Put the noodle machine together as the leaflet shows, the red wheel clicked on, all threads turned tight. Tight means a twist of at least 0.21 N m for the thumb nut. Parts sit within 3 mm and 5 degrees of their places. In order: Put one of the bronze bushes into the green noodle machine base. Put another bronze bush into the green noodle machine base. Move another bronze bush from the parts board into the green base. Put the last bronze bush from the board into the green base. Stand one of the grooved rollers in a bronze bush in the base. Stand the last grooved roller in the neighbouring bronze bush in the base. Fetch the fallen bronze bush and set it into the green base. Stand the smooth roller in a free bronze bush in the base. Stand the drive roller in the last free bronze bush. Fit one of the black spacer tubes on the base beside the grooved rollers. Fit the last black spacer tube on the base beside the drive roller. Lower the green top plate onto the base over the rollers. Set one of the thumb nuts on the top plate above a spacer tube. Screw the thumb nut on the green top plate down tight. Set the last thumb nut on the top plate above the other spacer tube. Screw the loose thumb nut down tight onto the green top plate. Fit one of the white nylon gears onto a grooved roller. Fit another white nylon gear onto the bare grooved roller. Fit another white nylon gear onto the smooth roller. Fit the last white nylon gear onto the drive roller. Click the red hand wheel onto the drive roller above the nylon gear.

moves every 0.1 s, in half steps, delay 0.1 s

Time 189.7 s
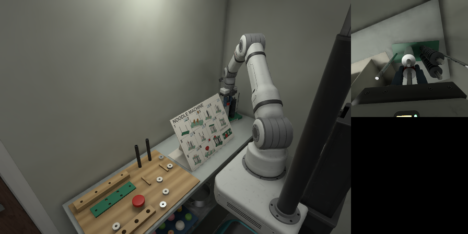C531 R582666558500600500587499549029e582550483

hold
hold
R500500500500500500510
R500500500500500500509
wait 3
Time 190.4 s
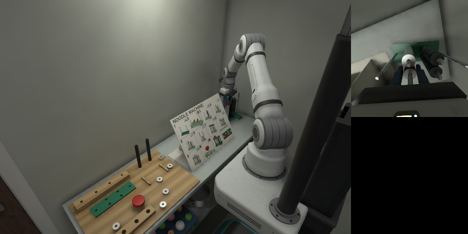C531 R582666558500600500587499549038e581550483

hold
R500490500
R501466498
R501434498502500501500
R499402497
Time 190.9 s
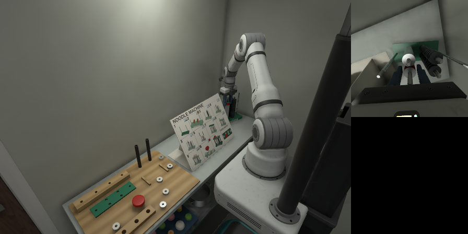C531 R582661558500600501587499549038e582547480

R493382492
R479374484500502500500
R459384470500506500500
R433410450497512501500
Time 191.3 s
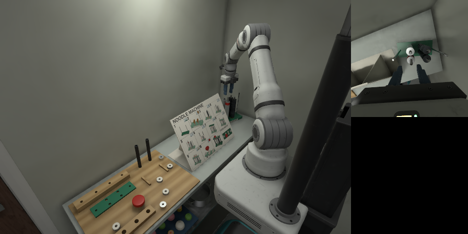C531 R579637555500600502588499548038e580535469

R411440435497516501492
R398472425500516500500
R391490420500518500500
R390498417499518502500
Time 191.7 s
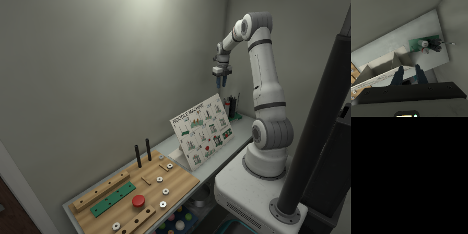C531 R560626542500600501592499538030e571525456

R390500419499518502500
R388502418499518502500
R388502418499518502500
R390500419499518502500
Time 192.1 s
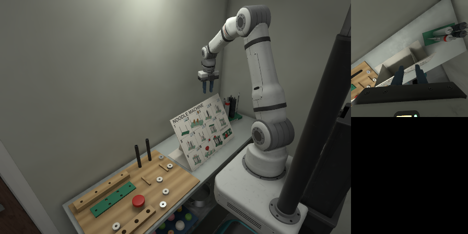C531 R533626522500600501597500524030e563520446

R390502419499518502500
R390504419499518502500
R390508419497518501500
R389512421499518502500
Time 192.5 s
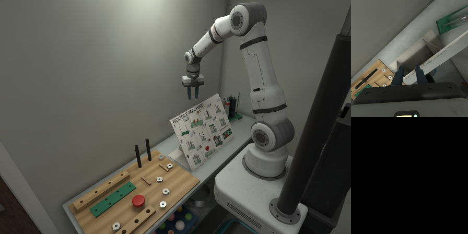C531 R510627505500600501599500511030e555519439

R389522421499518502500
R392536423499518502500
R395550426499518502500
R399558428499516502500
